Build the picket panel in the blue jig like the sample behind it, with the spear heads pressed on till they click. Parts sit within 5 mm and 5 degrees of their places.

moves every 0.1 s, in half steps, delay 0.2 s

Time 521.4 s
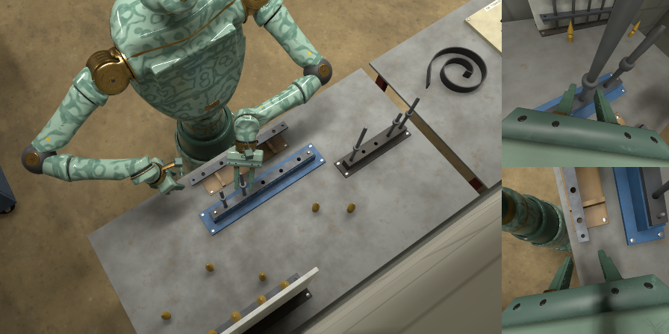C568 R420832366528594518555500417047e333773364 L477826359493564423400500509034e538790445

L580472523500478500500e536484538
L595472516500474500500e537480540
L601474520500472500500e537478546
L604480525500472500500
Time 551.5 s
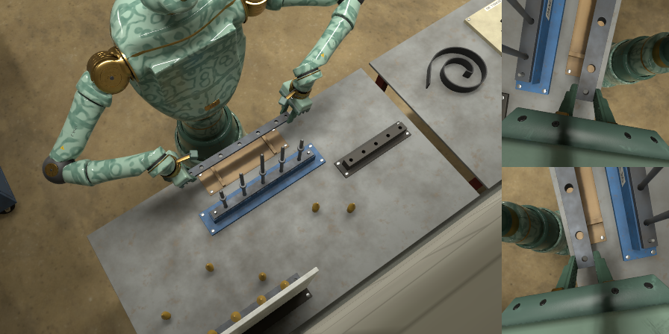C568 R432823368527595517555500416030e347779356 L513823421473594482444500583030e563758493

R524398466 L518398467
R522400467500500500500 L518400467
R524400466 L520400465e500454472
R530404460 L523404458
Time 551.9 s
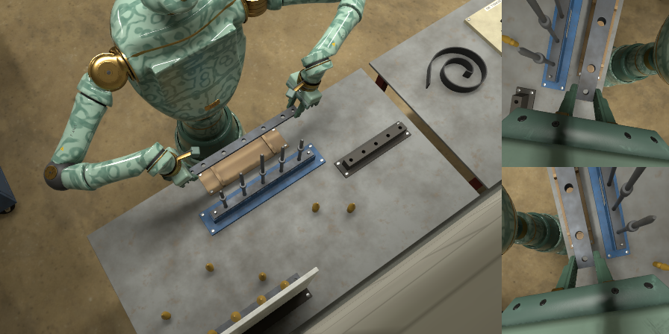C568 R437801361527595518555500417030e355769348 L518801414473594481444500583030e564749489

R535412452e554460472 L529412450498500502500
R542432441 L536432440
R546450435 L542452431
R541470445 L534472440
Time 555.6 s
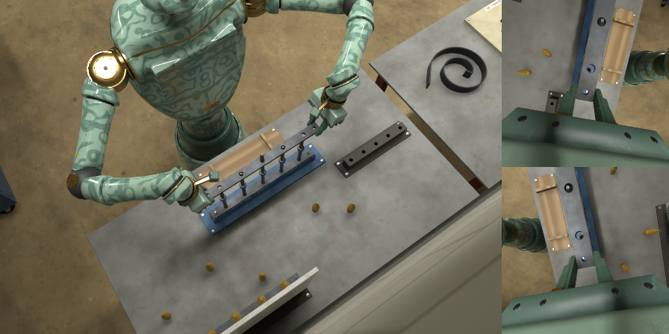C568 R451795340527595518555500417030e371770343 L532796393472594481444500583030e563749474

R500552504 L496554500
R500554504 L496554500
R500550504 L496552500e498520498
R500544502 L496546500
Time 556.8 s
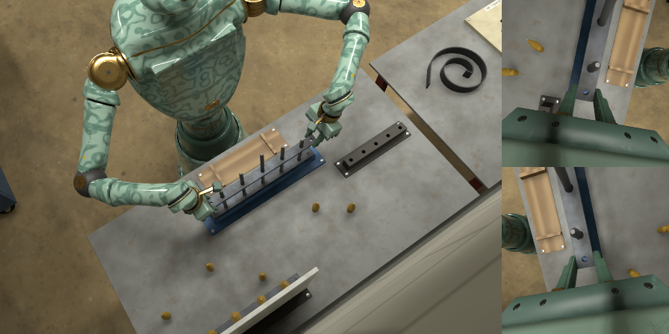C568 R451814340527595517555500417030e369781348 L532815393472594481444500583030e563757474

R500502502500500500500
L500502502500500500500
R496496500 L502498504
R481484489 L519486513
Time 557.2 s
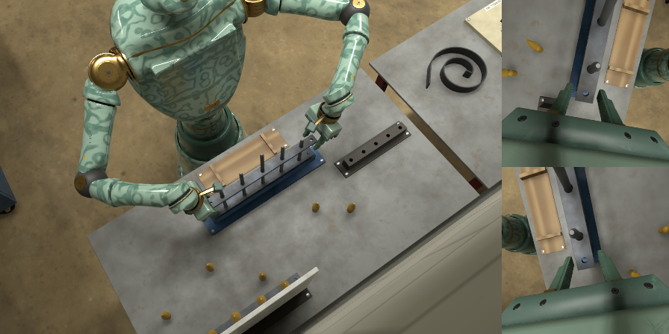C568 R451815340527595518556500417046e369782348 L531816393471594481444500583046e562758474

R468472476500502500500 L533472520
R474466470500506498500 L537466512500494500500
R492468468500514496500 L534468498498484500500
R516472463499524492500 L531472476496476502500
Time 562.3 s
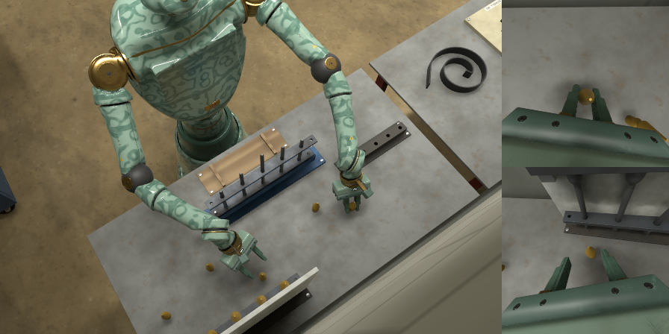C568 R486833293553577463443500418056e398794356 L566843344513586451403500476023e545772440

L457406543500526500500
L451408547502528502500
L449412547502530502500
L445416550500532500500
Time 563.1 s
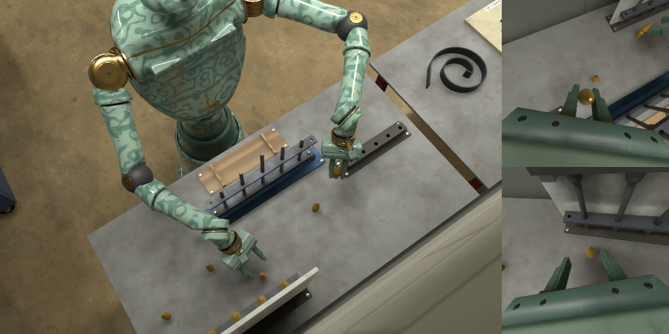C568 R486833293553576463443500418056e398794356 L546805363493586450401500515023e561755463

L434458564500540502500e508478536
L434470564502538502500
L438482562502536502500
L449490549500530502500
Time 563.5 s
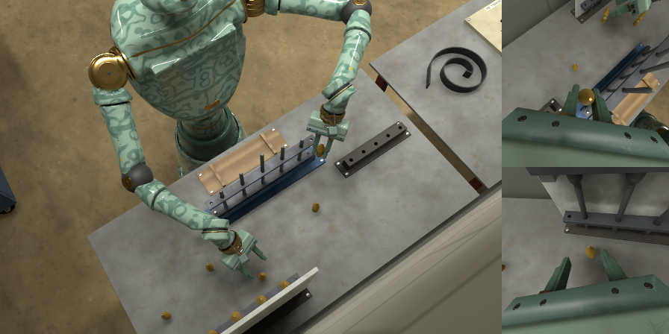C568 R486833293553576463443500418056e398794356 L532795377479586454409500542023e563750472

L466498532500520500500
L481500517502512500500
hold
hold
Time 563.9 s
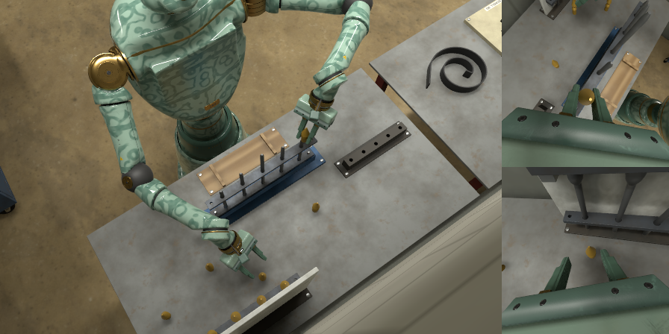C568 R486833293553577463443500418056e398794356 L522794386471587459419500558023e563750475

hold
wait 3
L500500502498500498500
L500504502
L498520502
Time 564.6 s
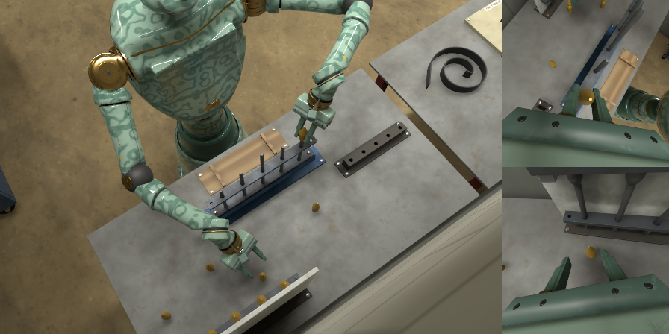C568 R486833293553577463443500418056e398794356 L522794386471587460419500559023e563750475

L498536502
L500540502
L500532502
L500528502
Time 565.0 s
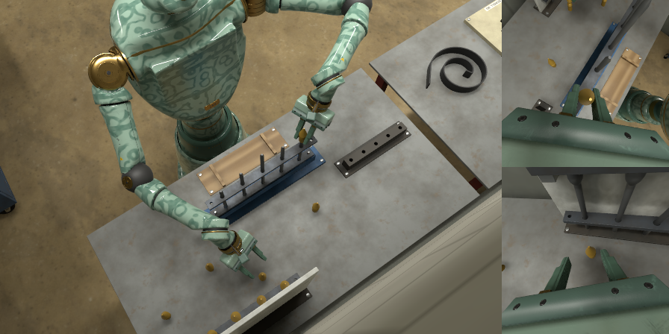C568 R486833293553577463443500418056e398794356 L522799386471587460419500559023e563754476

L500530502
L500526500
hold
hold
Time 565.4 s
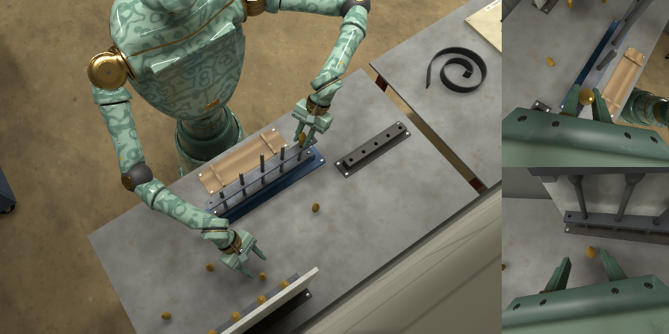C568 R486833294553576463443500418056e398794356 L522802386471586458419501559023e563755476

R509522485 L500510502
R516544475500500502494 L500502502502500498519
R522558473 L500498500
R522562475 L500496500500500500500
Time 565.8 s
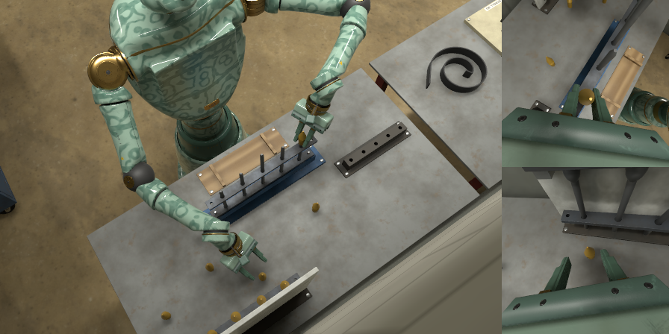C568 R487838291552577463442500418051e403793356 L522803386471587459419501559040e563755476

R517552483
R511538491
R506520496
L498498500
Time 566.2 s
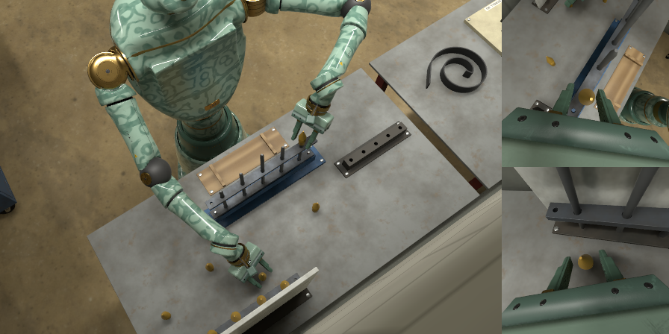C568 R491849286552577463442500418050e415789358 L522802386471587459419501559042e563755476

hold
R498498500500500500460
R498500500500500502460
R500500500500500500465
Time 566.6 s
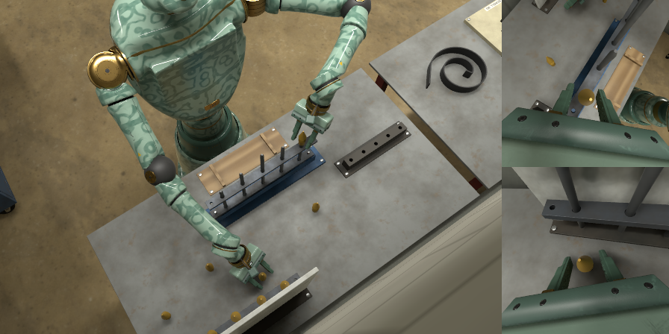C568 R492850286552577463442500418035e416788359 L522802386471587459419501559042e563755476

hold
R500500500500500500500 L502498504
L511484515
L522468527
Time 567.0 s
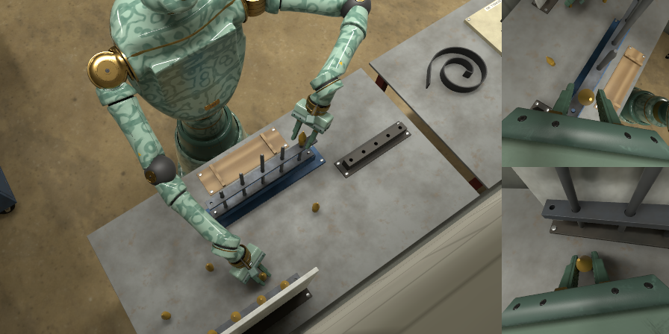C568 R492850286552577463442500418024e417788359 L522802387471587459419501559042e563755476

L526448526
R498496502 L525432514
R498472502 L517418491500498500500
R498442500 L512410471
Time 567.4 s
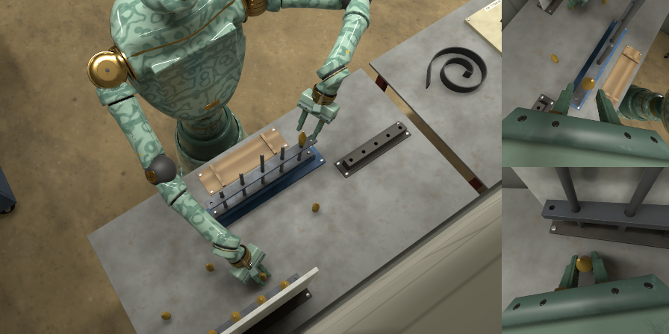C568 R492849286552577463442500418024e417788359 L528789391471586459419501559042e564750482

R495416508500498500500 L509420453502496500500
R489398521500494498500 L514442441502494500500
R484392531500492498500 L518480431500494500500
R480398539500490500500 L517518429498494500500e488504443
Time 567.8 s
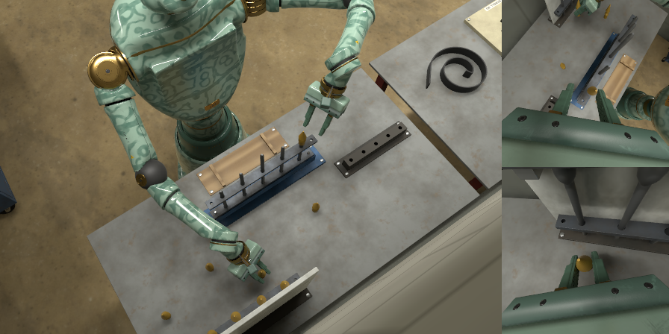C568 R490833288553577464444500417024e406790355 L530775382472587459417501556042e563743473

R477400550500488500500 L520552433e489520451
R474406556502486500500e447486481 L518576439498496500503
R468414566502482500500 L513590447500494500500
R463420575502480500500 L511596455500494500504
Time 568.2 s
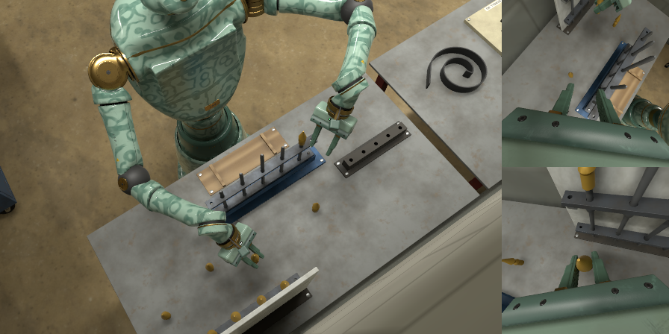C568 R485812299556577468451499413024e394789351 L535784367473586458416500554044e560746461

R459432583502478500500 L510598465
R458444589502476500500 L510600469498498498503
R456458595502476500500 L508602473498498498500
R452468597502476500500 L506604476498496498504
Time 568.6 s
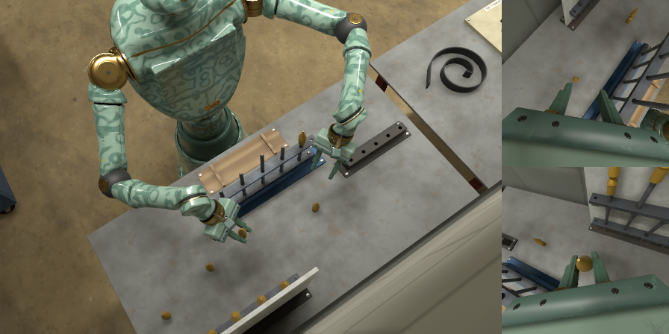C568 R476798317560577477465499406024e381786349 L537805358474587457414500552051e557757453

R450478599502474498500 L505602480
R452486597502474500500 L503596484
R463492579502480500500 L503574488500498500500e481532483
R476498556502486500500 L503554492
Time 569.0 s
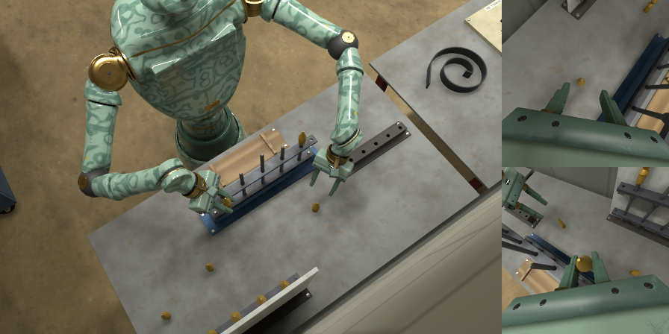C568 R466793337563577488482499402024e368784350 L538826353475586456414500550055e552769448

R488500529502492500500 L502530498
hold
R498498502
hold
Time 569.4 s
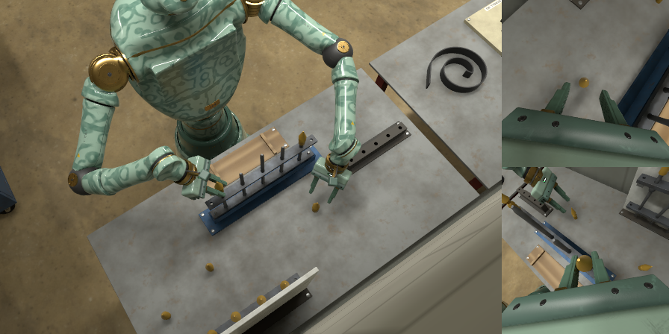C568 R462793345563577493489500401024e364784351 L539833352475587456413500550055e550771447

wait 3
R500498504
R498502506 L500498500
R498518506
R498536504500500502500
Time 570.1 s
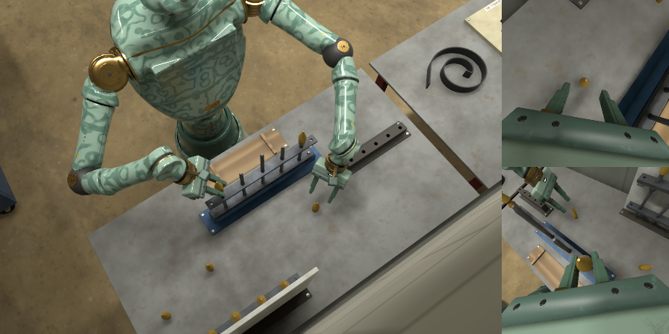C568 R462793345564577493489500401024e363784351 L539833352475587456413500550055e550771447

R500538502
R500532500e497524516
R498528500
R498528502
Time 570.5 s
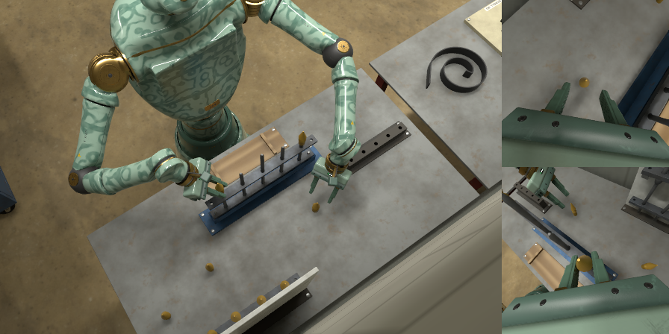C568 R462800345563577493489500401024e362788354 L539833352475587456413500550055e550771447

R500522500
R500520500500500502500
hold
hold
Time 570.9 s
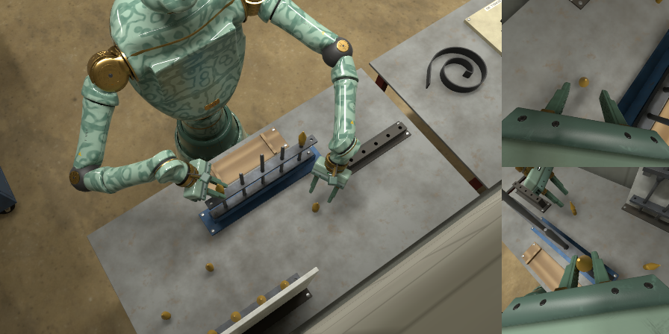C568 R462801346564576492489499401024e362789355 L539833352475586456413500550055e550771446

R500510498 L495522488
R500500498502500504518 L491546479500500500495
R502498498 L486564473
L484568473
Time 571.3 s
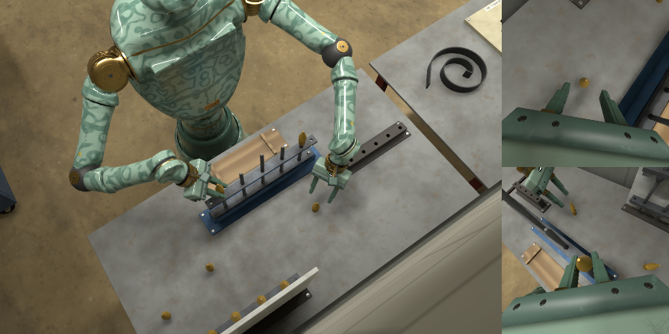C568 R462801346563577492489500401029e362789355 L538838350475587456413500550050e547774444

L487558483
L491542489
L498522494
hold
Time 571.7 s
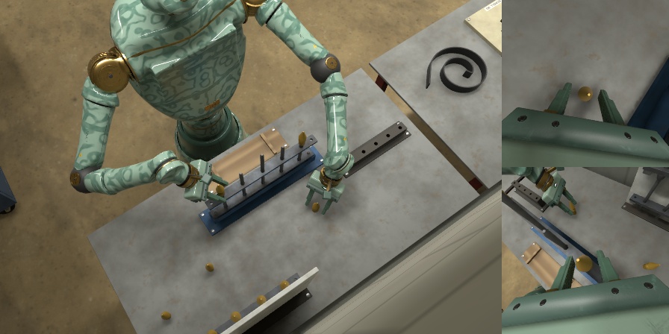C568 R462801345563577493489500401042e362789354 L536849345475586457413500550050e539781437

hold
L500498502500500500460
L500498500500500500460
L500500500500500500460
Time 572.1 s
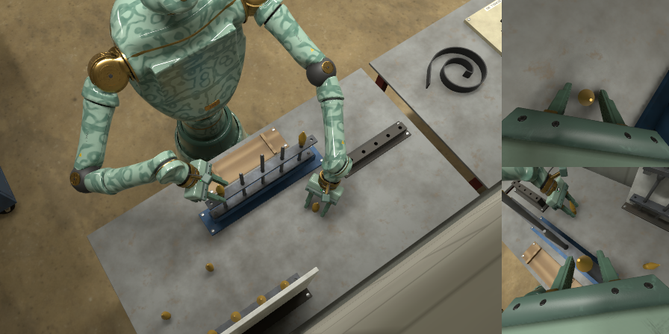C568 R462801345563577493489500401042e362789354 L535851345475586456413500550050e538781437

L498500500500500500476
R496498502
R478488503
R456480505
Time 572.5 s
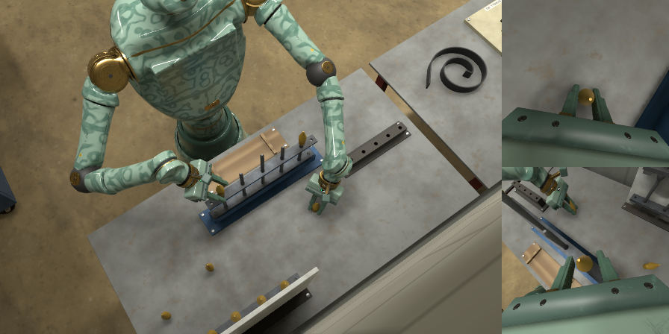C568 R462801345563577493489500401042e362788354 L535851345475586456413500550023e538781437

R436484500500508500500
R430496494502516502500 L500494502
R431512482502524502500 L500472502
R434528470502530504500 L498444502
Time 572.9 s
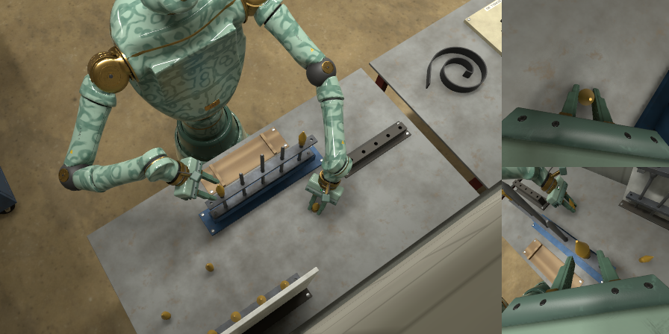C568 R452798346562578490485500401042e349782357 L535851345475587456413500550023e538781437

R439534458504534504500e448482529 L491418513e544454525
R445536447504536504500 L481402523500498500500
R448536441502536504500 L476398534
R452536437502534504500 L472400538500498500500
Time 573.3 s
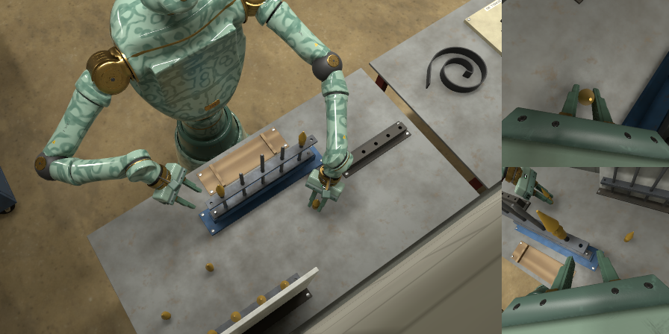C568 R438804338557579478462502407042e337778363 L534838347476587456413501549023e547772442

R455536431504534504500 L470400538500496500500
R457536429504536506500 L468400540502496502500
R459536426502536506500 L465400540502496502500
R463534422502536504503 L463402542500494500500e520440525
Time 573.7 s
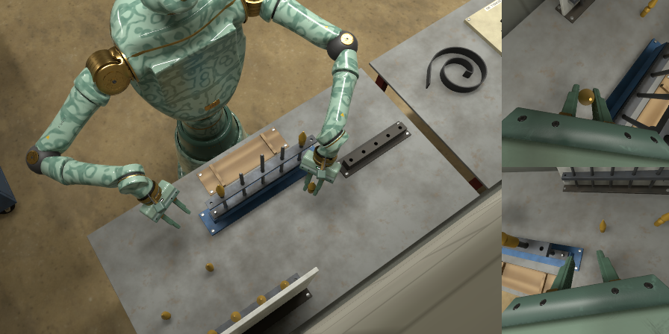C568 R427813321546582466437503423042e335777364 L527814356478587455411501546023e555761451

R465536418502536504500 L459406545500492500500e516436523
R467536418502536506503 L455410547502490502500
R470536412502536506500 L449418551502486502500
R476534407502534504504 L445432552500482500500
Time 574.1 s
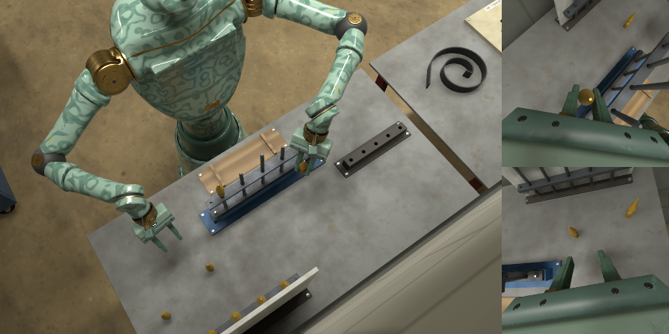C568 R421820306535584458420503440046e339782363 L519796364480587454409501541023e558748456

R482534405502534504500 L451456543500482500500
R486532405502532504506 L462480531500486502500
R492530404502530504500 L479494515500492502500
R496526412502526504500
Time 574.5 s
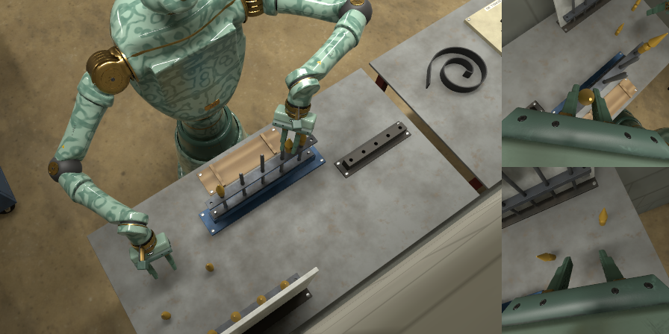C568 R415827285521585452407502463056e353788358 L509784374486586452404501530023e559740458

R500516432500520504500
R501508454498512504500
R502502476498506502500
hold
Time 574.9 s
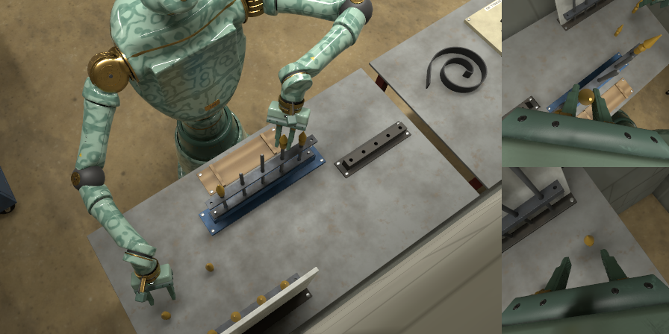C568 R414832268510587451402500479056e367789353 L507784375486586452404500527023e559739458

hold
hold
hold
hold
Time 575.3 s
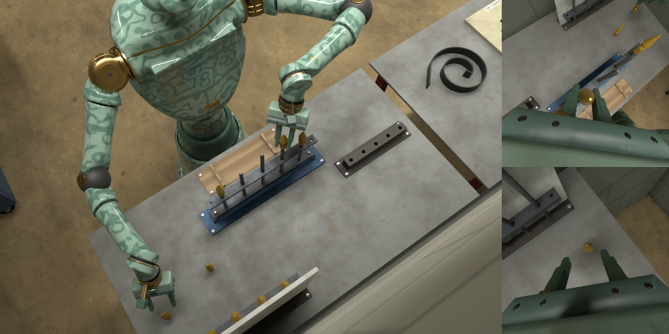C568 R414833266509587451402500481056e368788352 L507784375486586452404500528023e559739458

L498500504
L498504504502500500500
L498520504
L498534502
L500536502
